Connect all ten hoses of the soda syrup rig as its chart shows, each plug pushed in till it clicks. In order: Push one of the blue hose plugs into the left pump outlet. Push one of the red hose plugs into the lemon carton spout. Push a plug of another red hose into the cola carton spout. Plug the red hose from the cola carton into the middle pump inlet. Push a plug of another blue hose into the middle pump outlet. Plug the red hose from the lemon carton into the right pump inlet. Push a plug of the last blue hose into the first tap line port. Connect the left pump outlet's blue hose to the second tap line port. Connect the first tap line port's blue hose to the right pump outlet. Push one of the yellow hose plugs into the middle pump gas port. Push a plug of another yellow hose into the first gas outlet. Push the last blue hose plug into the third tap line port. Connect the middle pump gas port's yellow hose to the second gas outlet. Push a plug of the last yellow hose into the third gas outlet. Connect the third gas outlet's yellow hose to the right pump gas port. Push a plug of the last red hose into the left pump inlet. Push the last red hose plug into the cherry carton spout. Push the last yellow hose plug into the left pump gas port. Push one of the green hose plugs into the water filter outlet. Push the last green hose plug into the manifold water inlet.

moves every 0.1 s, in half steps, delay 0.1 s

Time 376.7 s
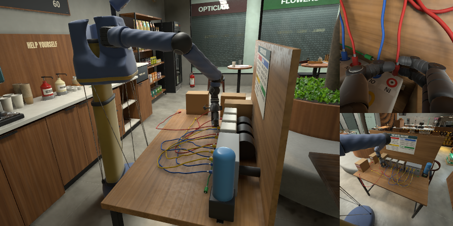C520 R572653587498593464513536593005t500486657i515513660m485514661e513506557

hold
hold
hold
R501496502498500501500
R504494501496500501500
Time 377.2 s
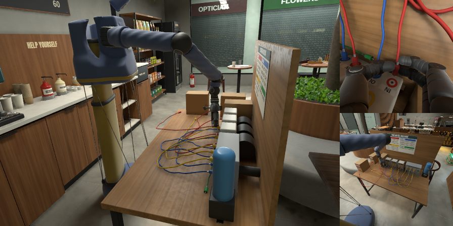C520 R572653587498593464513536593006t500486657i515513660m485514661e513506557

R506494500494500502500
R510492499492500502500
R510492497490500503500
R511492496490502503500
R512494498
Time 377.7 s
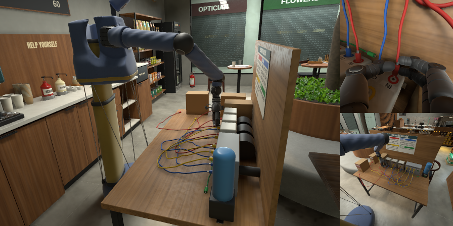C520 R575652586496591459512541590006t500486657i515513660m485514661e516507562

R512496498
R510496497
R508496498503500497500
R510496499505500496500t500515491i500486492m500484491
R511496496508500498500t500517490i500485491m500482490e495496491
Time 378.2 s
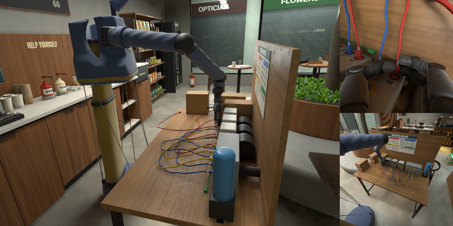C520 R577652585496591459513541590006t500486657i515513660m485515661e517507564

R514496498510500497500t500519489i500483490m500481489
R516494497510500497500
R518496497508500498500
R514496498506500498500t500518488
R512496498
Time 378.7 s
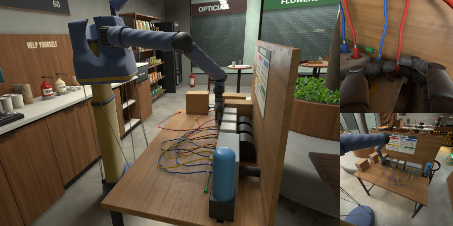C520 R579652585498594465513535593005t500486657i515513660m485515661e515506560

hold
hold
R508496500t500516490i500485491m500483490
R504496501t500506496i500495496m500493495
R503496501502500499500t500494501i500506499m500504498
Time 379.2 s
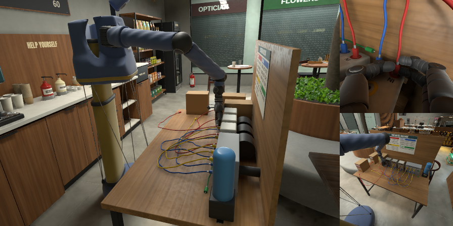C520 R579652585498594465513534593006t500486657i515513660m485515661e514506559

R499496503t500489502i500510500m500509499
Rt500488503i500510500m500509500
Rt500492501m500507500
Rt500498500i500502500m500502500
hold
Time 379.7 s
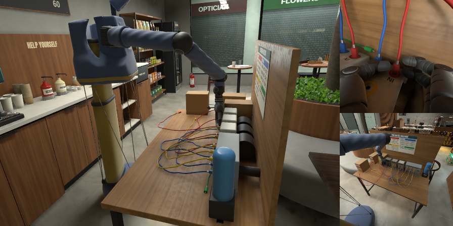C520 R579652585499594466513534593028t500474659i515524660m485524660e514506558

hold
hold
R497492505t500504500i500496500m500497500
R494482508t500505498i500497499m500497499
R488468514t500503500i500497500m500497500
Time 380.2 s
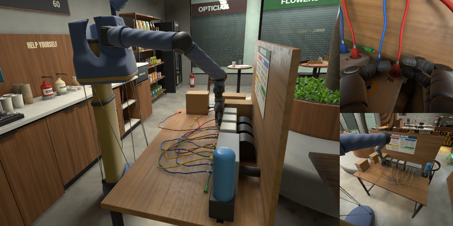C520 R579651585499594466513534593023t500476659i515522660m485522660e514505558

R479456521t500504498i500497499m500497499
R463450530t500500501i500499501m500499501
R445450540t500503499i500497499m500497499
R433456552500496500500t500498501i500501501m500500501e495478489
R428466564503490501500i500501500e495478489
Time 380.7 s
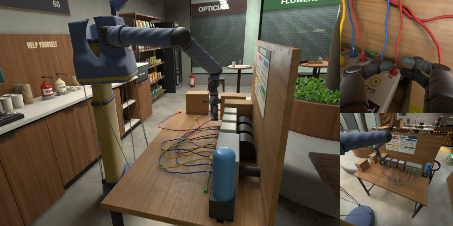C520 R570640592500594466513533593016t500480658i515519660m485519659e512500554

R422478579506484500500t500498501e496492493
R419488590508480500500m500501500e500498500
R418490599509476501500
R419494603509474501500
R423492608511472501500
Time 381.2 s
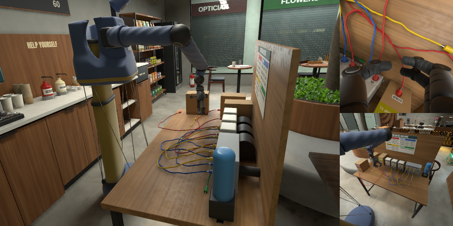C520 R550636614506596472497528596019t500478659i515520660m485520660e512496554

R423496610511472503500
R426496611511470503500e519512534
R430498612511470503500e521512535
R433498613512470505500e523514541
R433500613512470505500e523524545
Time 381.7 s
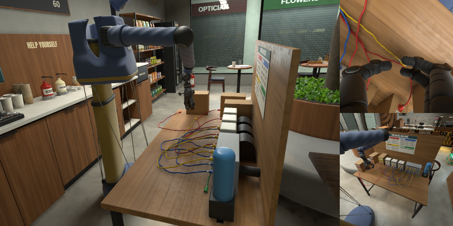C520 R531636642511598484471519594019t500478659i515520660m485520660e516498562

R435498614512468505500e524522549
R437500614512468505500e524522549
R445506613512468505500e522528552
R455510610513468507500e518532551
R465514597511472507500e514532546
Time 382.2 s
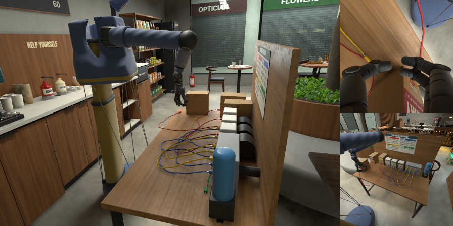C520 R515637672509599496445508583019t500478659i515520660m485520660e523504578

R476514583510476505500e510528539
R482520564508480504500
R487522546505486503500
R491532526504492501500
R494540514
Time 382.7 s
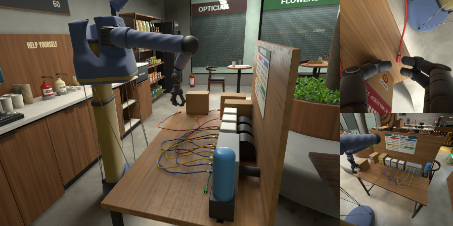C520 R510642689505600503431501572019t500478659i515520660m485520660e527511590

R495536504
R499522503
hold
hold
hold
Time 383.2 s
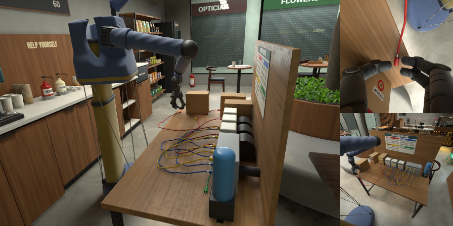C520 R510649690505600504430501572019t500478659i515520660m485520660e526518591

R499506503
R499516503500498500500
R499530504e496518501
R499538504e495524504
R499540504e494526502
R497532503
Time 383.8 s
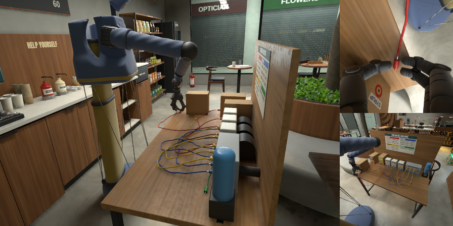C520 R510655690505600504429500571019t500478659i515520660m485520660e525521592

R499522503
R496516501
R498510501
hold
Ri500500502
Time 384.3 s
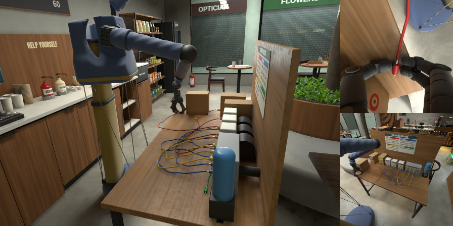C520 R510660691505600505429500571019t500479658i515520658m485520660e525525593

Ri500501503
Rt500503501i500498502m500496500
Rt500504501i500497502m500495500
hold
Rt500503501i500497502m500495500
Rt500498501i500497502m500500501
Ri500497502m500501500
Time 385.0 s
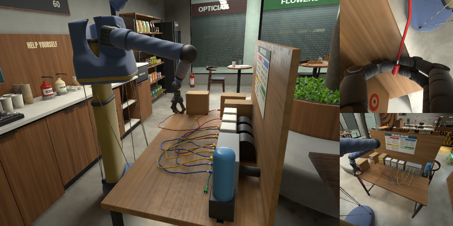C520 R510660691505600505429500571012t500482658i515517658m485516660e525525593

Ri500497502
Ri500497502
Ri500497502
Rt500501500i500501501m500499499
Rt500505498i500498500m500495498
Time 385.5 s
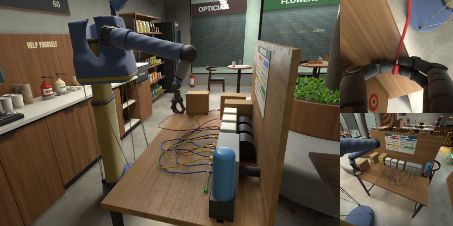C520 R509660691505600505430500571012t500481658i515514658m485516660e525525593

Rt500509496i500495498m500492496
Rt500510496i500493498m500492496
R497500499
R497494499m500492497
R497484499
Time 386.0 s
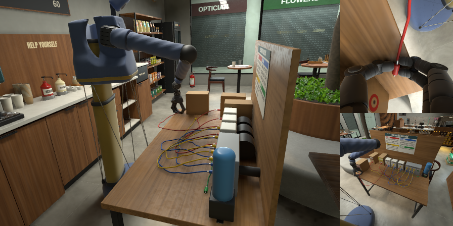C520 R510660691505600505430500571008t500484657i515514658m485515659e525525593

R498472501t500509496i500493498
R499466503
R499466503
R499474503t500509495i500492497m500491496
R499482503
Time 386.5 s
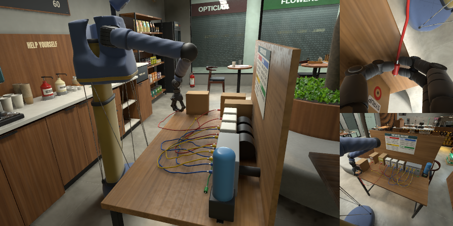C520 R510654690505600505430500571007t500484658i515514659m485515660e525521592

hold
hold
hold
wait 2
R496500501
hold
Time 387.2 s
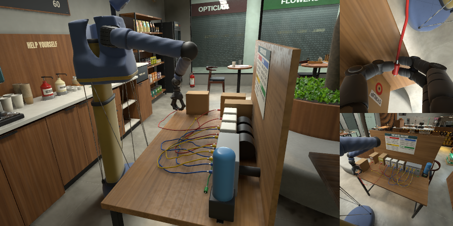C520 R510652691505600505430500571007t500484658i515513660m485515660e525520592

hold
hold
R499492503
R499482503
R499466503e505474494
R497454503e506464494
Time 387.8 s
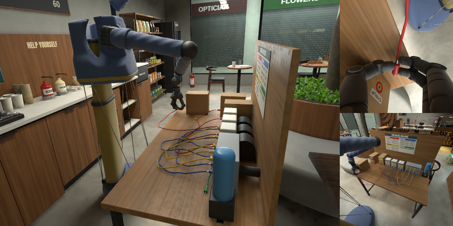C520 R509650691505600505429500571007t500484658i515513660m485515660e525519591

R496450508500508500500
R492456513498516501500
R489466520500524500500
R487474527499530498500
R487480531499540498500
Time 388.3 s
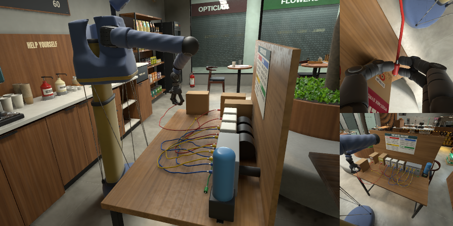C520 R508640693506600504439500579007t500484658i515513660m485515660e527512593

R488480535499546498500
R496478535499550498500e514482550
R506476532497552499500e520450559
R519476528497552499500e517452547
R529480525499550498500e508476527
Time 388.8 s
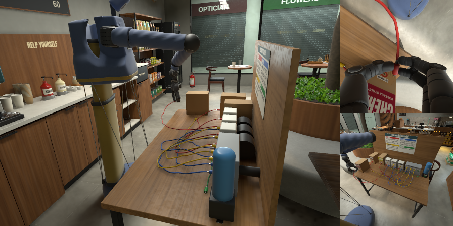C520 R508635701509600500478501598007t500484658i515513660m485515660e531508606

R530488516499542498500e503494516
R530498508499536498500e505480515
R523514501500528500500e505474515
R518526497500520500500e501492510
R510542491500512500500
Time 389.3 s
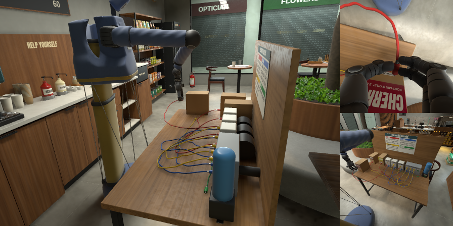C520 R515635703509600497512502599007t500484658i515513660m485515660e532502613

R505554484
R502556480e488560474
R501548483499500498500e488556476
R500534487
R500520494
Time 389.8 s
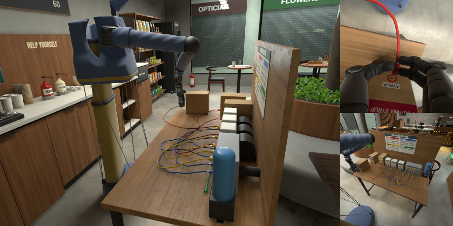C520 R517648699509600496516502599007t500484658i515513660m485515660e531512610

R497508499
hold
hold
hold
R503498501t500515492i500488494m500486493
R506498500500502500500t500518489i500485492m500483491
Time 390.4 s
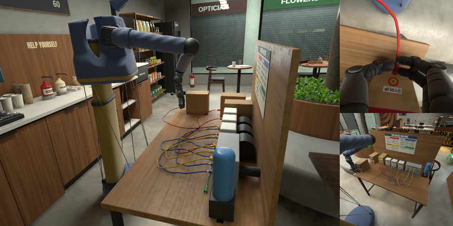C520 R517650698509599497515502599007t500484658i515513660m485515660e530515609

R512498498t500519488i500484491
R514498498500502500500m500482490
R513496496
R511496496
R510496499502500499500
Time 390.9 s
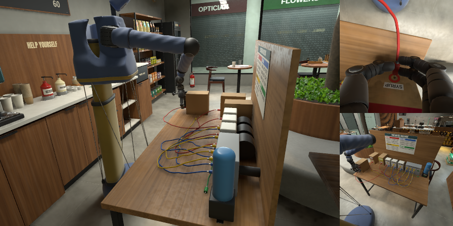C520 R521650697509600497517502599006t500485657i515513659m485514660e530514607

R506496500504500499500
R506496498505500496500
R506496498505500496500
R508496498508500498500
R512496498510500497500
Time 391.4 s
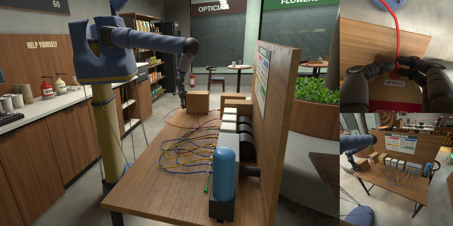C520 R522650697511599500517498599005t500485657i515512659m485514660e529514603

R513498496510502497500
R516498497508502498500
R516498497506500498500
R516498497506500498500
hold
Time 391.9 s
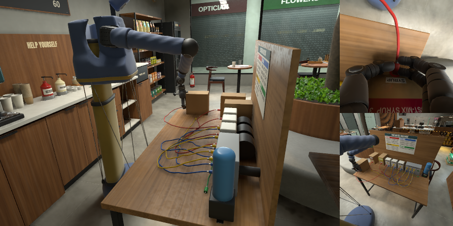C520 R524650697512599507517491598005t500485658i515512659m485514660e527515596

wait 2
R504500501
R501500502t500512492i500491494m500489493e500498500
Rt500500499i500502499m500500498e500498500
Rt500491502i500510501m500509500
R500498500t500489502i500511501m500510500
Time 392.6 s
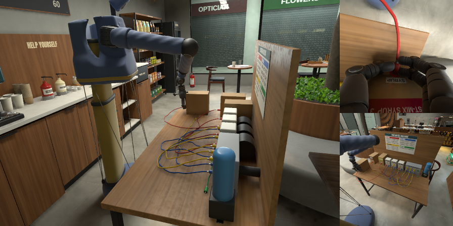C520 R524650697513599508517490598006t500485657i515513659m485514660e527515594

Rt500489502i500511501m500510501
Rt500496500i500504500m500508501
Ri500501500m500506501
Rt500505499i500496500m500499500
R497500503498500501500t500507498i500498499m500497499
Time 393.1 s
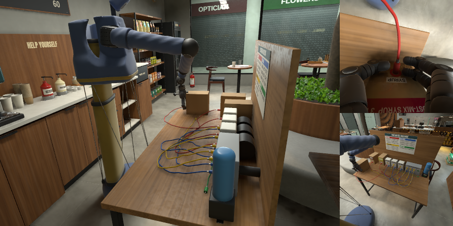C520 R524650696513599508517489598028t500474659i515524660m485525660e527515594

R497500503496500499500t500512495i500494497m500492497
R497500503494498500500t500515493i500490495m500488495
R494500502492498500500t500514493i500489495m500488495
R495500504491498499500t500509496i500493497m500492497
R495498504491498499500t500491504i500504504m500504504
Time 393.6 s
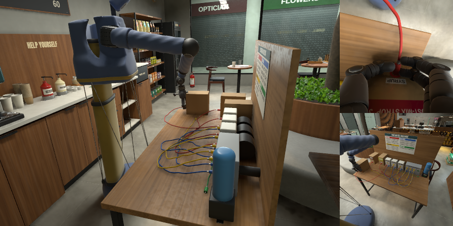C520 R524650696513599505516493598008t500486655i515517657m485516657e528515598

R493500504489498499500t500489504i500505504m500506505
R493500504490500501500t500488504i500505504m500506505
R495500504492500500500t500496501i500502501
R497498503494500500500t500501500m500500499
Ri500499499m500499499
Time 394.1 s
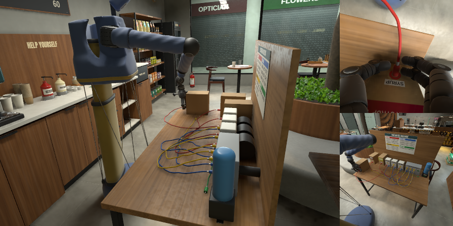C520 R523651697513599498515501599024t500475659i515521661m485522662e530514606

Rt500502500
hold
hold
Rt500505500i500495500m500494500
hold
Ri500495500
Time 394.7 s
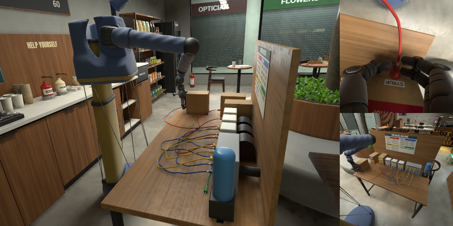C520 R523651696513599496515502599016t500480659i515518660m485518661e530514607

Rt500503500i500495500m500499500
Rt500499500i500495500m500500499
Ri500494499
Ri500494499
Ri500494499
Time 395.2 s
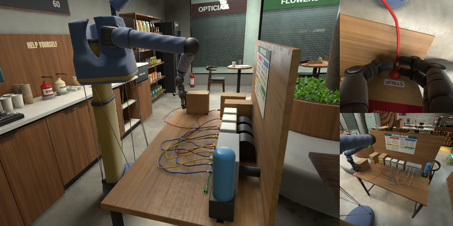C520 R523651697513599496515502599011t500481659i515513661m485517660e530514607

Rt500503498i500498498m500498499
Rt500508496i500495497m500495498
Rt500512494i500493495m500492496
Rt500512494i500491495m500492496
Rm500492496
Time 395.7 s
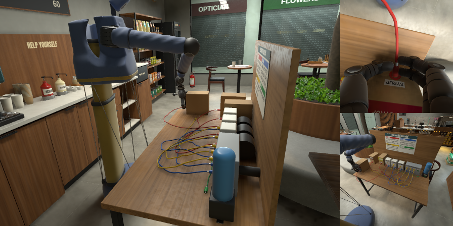C520 R523651696513599496515502599008t500483658i515511660m485515659e530514607

hold
Ri500491496
hold
hold
Rt500516491i500487493m500487494
R499498503500502500500t500519488i500484491m500484492
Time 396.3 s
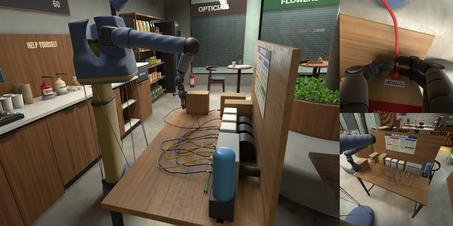C520 R523651696513599496515502599007t500483658i515511660m485515659e530514607

R499498503501504502500t500520488
R499498504501506504500t500520487i500484491
R501498504501506504500i500484491m500484492
R503498501501506504500
R506498500501504502500
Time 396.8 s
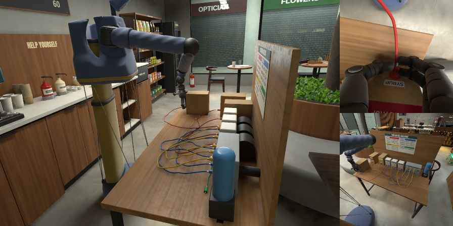C520 R523651697510599496519502598006t500484658i515510659m485514659e530515607

R512498498
R516498497500502500500
R515498495
R515500495e501492496
Re501490497
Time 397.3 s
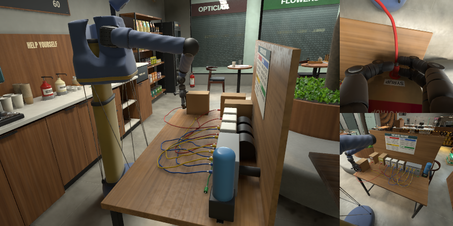C520 R524650697510599496521501598006t500484658i515511659m485514659e530515606

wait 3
R506500498t500518489i500486492m500486493
R504500499t500508494i500496496m500495497
R500500500t500496499i500508500m500505500
R498500501t500491500i500512501m500509501
Rt500491501i500513502m500510502
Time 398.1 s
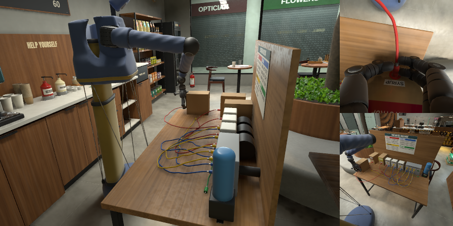C520 R524651697510599496521502598009t500483658i515513659m485515659e530514606

Rt500493501i500508501m500507501
Rt500498500i500503500m500502500
hold
Rt500501500m500499500
hold
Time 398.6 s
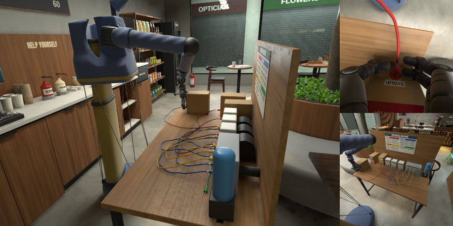C520 R524651697510599496521502598027t500474658i515524660m485524660e530514606

R499496503t500504500i500496500m500496500
R497490503t500505499i500497499m500497499
R493482504t500502500i500497500m500497500
R485470505t500504498i500496498m500496498
R475458508t500509495i500491496m500491496
